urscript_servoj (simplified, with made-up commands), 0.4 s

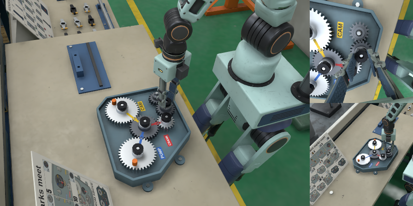R joints -12 9 -20 145 6 26 -127, 299 -32 101, 0 0 -100, -91 -41 1, 31. Torso joints 405. Base. Camera 605 551 828, -27 -60 -75, -94 34 7
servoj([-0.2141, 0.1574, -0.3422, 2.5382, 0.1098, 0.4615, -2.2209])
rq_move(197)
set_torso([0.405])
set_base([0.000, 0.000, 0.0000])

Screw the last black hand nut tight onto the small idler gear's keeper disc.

rq_move(171)
